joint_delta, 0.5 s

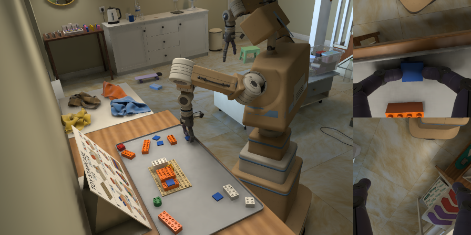R joints 154 22 -115 100 -84 53 69, 349 -214 272, 0 0 -100, 0 100 0, 126, tips 0 -74 146, 0 74 147. L joints -46 137 33 129 -52 6 128, 317 331 3, 0 0 -100, -81 58 0, 26, tips 0 22 129, 0 -21 128. Torso joints 354. Base. Camera -360 1306 814, 53 -69 -50, -82 -57 -8

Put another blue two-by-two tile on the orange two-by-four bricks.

Ri500500500 L697360405513393579358485t500483491i500523489 B500500500
